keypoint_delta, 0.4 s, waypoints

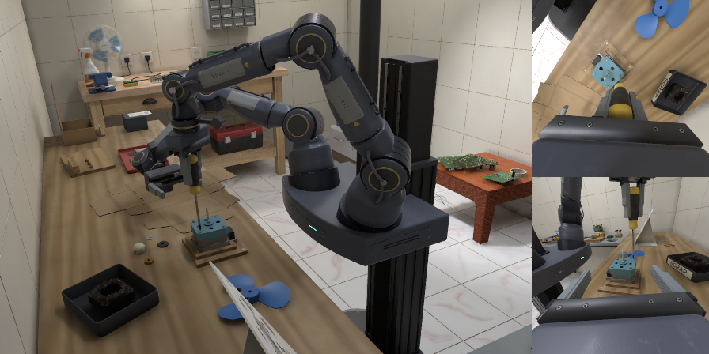R -273 509 1183, 62 7 -78, -78 0 -63, 110. L -201 411 1019, 0 100 0, -46 0 -89, 29. Base. Camera 640, -2 38 92, 100 5 0

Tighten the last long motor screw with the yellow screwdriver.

R500500500 L501506500505499535496499466 B500500500
